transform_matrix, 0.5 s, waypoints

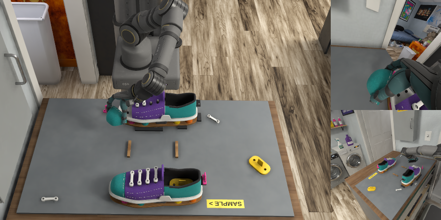R 466 -47 968, 30 -29 -91, -71 -70 -1, 66, tips 13 -2 105, 18 74 106, 4 80 105. Base. Camera 1359 125 1997, -67 0 -75, -1 100 1
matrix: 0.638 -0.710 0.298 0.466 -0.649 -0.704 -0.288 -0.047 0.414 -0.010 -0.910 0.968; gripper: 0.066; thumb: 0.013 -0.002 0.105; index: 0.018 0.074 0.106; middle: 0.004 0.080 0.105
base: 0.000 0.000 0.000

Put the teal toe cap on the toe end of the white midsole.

matrix: 0.102 -0.993 0.056 0.402 -0.908 -0.116 -0.402 -0.022 0.406 -0.010 -0.914 0.958; gripper: 0.052; thumb: 0.013 0.016 0.107; index: 0.018 0.062 0.106; middle: 0.004 0.070 0.105
